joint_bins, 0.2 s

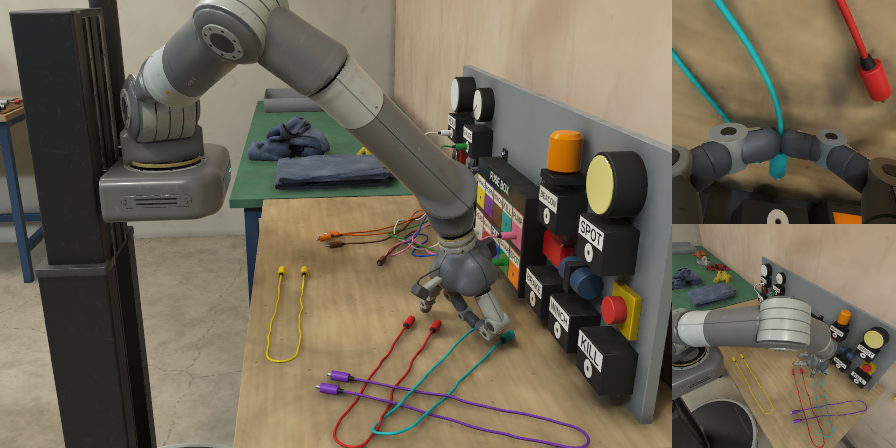R joints 65 61 47 105 -61 32 -113, 602 -207 23, 28 18 -94, -41 91 5, 0, tips 0 -15 157, 30 114 166, 0 7 159, -30 111 167. Torso joints 796. Base. Camera 294 -1254 573, 6 95 -32, 100 -7 -1

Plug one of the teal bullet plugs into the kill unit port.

128 128 128 128 128 128 128 0 128 126 129 128 123 131 128 131 130 128 126 129 128 128 128 128
